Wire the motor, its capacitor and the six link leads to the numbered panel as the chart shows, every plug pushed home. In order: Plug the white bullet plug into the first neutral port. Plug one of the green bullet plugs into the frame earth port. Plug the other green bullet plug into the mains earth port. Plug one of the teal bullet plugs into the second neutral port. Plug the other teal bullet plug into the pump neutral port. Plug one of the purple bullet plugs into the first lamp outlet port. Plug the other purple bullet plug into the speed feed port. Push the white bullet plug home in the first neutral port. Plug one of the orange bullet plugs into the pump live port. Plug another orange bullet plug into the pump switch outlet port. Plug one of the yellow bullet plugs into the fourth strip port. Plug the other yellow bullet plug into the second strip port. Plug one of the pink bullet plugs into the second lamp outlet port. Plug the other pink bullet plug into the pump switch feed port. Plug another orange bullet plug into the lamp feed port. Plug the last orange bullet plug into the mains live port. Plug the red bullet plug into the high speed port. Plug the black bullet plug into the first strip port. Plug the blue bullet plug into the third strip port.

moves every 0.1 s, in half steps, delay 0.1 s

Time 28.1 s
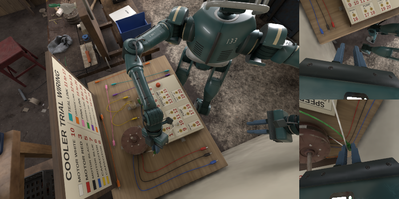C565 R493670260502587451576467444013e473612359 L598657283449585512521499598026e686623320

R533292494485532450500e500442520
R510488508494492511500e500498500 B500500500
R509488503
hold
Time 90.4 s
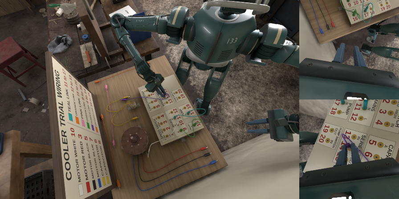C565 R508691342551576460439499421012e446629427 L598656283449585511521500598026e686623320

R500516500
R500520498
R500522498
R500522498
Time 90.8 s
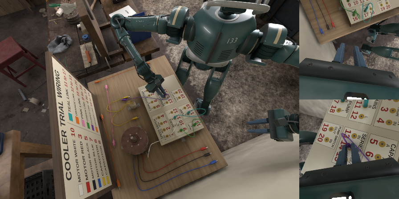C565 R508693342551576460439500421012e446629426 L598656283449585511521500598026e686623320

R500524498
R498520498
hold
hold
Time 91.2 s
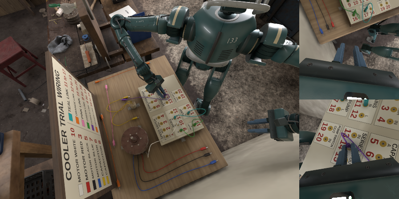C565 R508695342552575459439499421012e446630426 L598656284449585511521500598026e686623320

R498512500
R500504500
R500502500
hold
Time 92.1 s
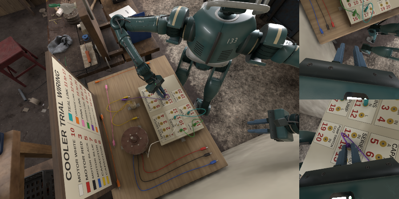C565 R508695342551576460439499421014e445630426 L598656283449585511521500598026e686623320

hold
R498494500
R487466508
R478432516504502499500
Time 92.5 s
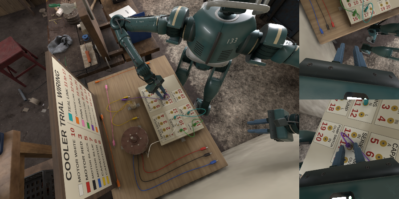C565 R508694342551576460439500421025e445630426 L598656283449585511521500598026e686623320

R475408519518510497500
R475398519533520494500
R471392517546530494500
R466390516554536496500
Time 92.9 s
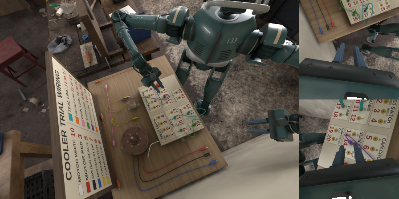C565 R502677346550580466433511427025e447627433 L598656283449585511521500598026e686623320

R456396518559540498500e495458460
R442412518561544499500
R425442522562546503500
R411474524560546508500
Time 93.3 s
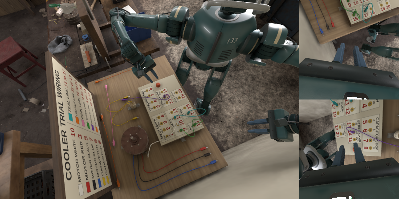C565 R492655350544589488416536460025e446620426 L598656283449585511521500598026e686623320

R405506523559546512500
R409536522558546516500
R412562522558548520500e499496470
R418580519557548522500e500496464
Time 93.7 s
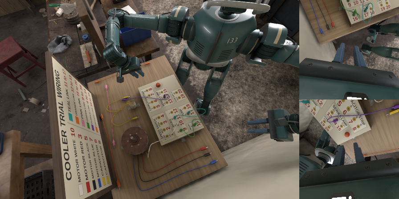C565 R473655355537592513407537507025e446617420 L598656283449585511521500598026e686623320

R428592517551544523500
R440602515543538525500
R451604511532528521500
R463598507521518517500
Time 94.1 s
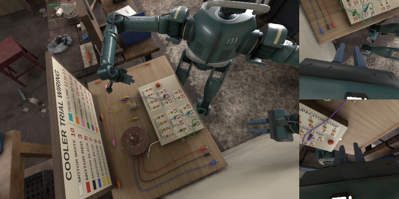C565 R458674358531588537412511547025e446619412 L598656283449585511521500598026e686623320

R481562505512508510500
R494520503503502504500
hold
hold
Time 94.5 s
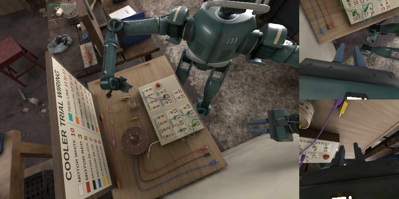C565 R453687360528586543416499554025e446622407 L598656283449585511521500598026e686623320

R496530499
R494556499
R496544501e501508492
R498514500e501496494
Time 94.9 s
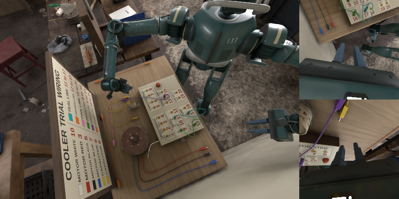C565 R452693360528586543416500554025e446624406 L598656283449585511521500598026e686623320

Re500498500
hold
hold
R502462498496492499495
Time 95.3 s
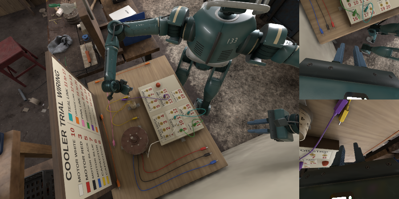C565 R452695360527586543416500554025e446624406 L598656283449585511521500598026e686623320

R503426495491482497500
R503420491483462497500
R502434489477440496500
R504442487475428498500e501478518
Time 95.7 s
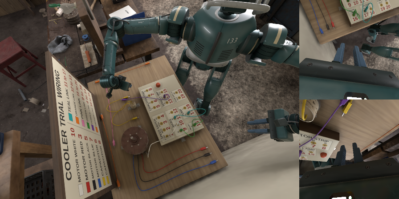C565 R452683359522589540409505541020e446621409 L598656283449585511521500598026e686623320

R505448485475426498500e502476514
R508456478480424500500
R509466472484422503500
R512486465489422504500
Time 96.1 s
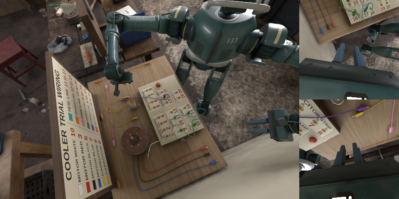C565 R453672355503595531401508485020e446616412 L598656283449585511521500598026e686623320

R513508461493420505500
R510532466497420509500e502498477
R508546474500424510500e501502484
R505556481502428512500e500508488
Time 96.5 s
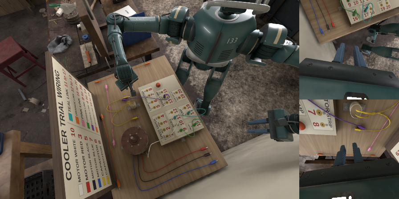C565 R456673347483596521427502431020e446615407 L598656283449585511521500598026e686623320

R503564485504434511500
R504574489503456508500
R503574493503480504500
R502548498
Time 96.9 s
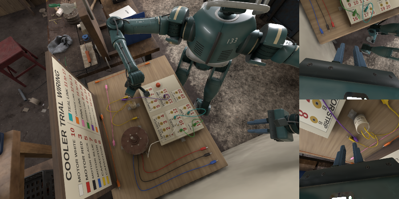C565 R457686344468594512465500406020e446618404 L598656283449585511521500598026e686623320

hold
R500500500498500500500
hold
hold
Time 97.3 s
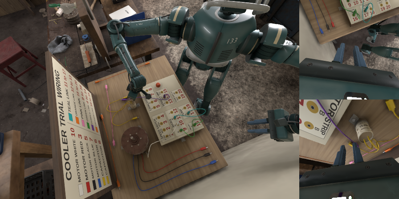C565 R457692343467594511468500405020e446621403 L598656283449585511521500598026e686623320

R494518501
R486536502500498500500
R482546503
R486542502
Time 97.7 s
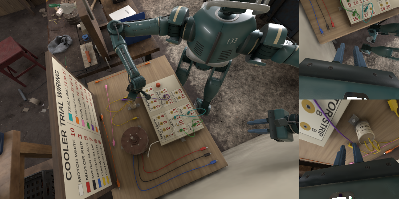C565 R456696344467594511469500405020e446622403 L598656283449585511521500598026e686623320

R492534501
R498524500e501504494
R500516500e500498498
R500508500
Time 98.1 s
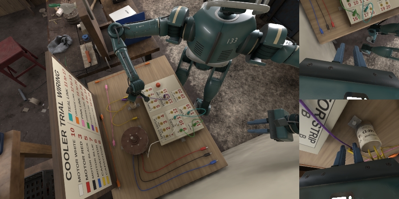C565 R454704344467594511469500405020e446624402 L598656283449585511521500598026e686623320

R500504500
hold
hold
R500500500500500500480
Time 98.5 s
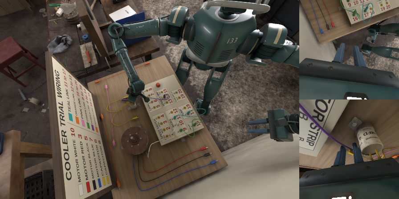C565 R454705344467594511469500405020e446624402 L598656283449585511521500598026e686623320

hold
hold
hold
hold
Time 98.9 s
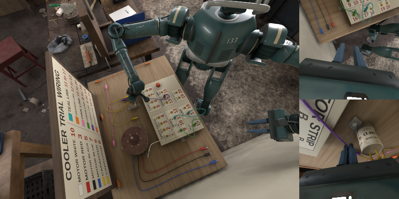C565 R454705344467594511469500405002e446624402 L598656283449585511521500598026e686623320

hold
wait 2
R502482502
R503462506500504500500
R504448511500512500500
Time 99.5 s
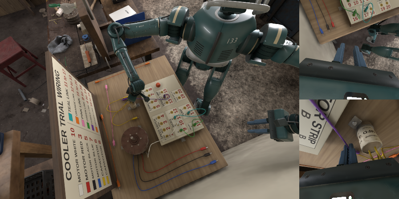C565 R454702344467594511469500405002e446624402 L598656283449585511521500598026e686623320

R506444521500520500500
R504450536500526500500
R505462550500528500500
R502492557502526500500
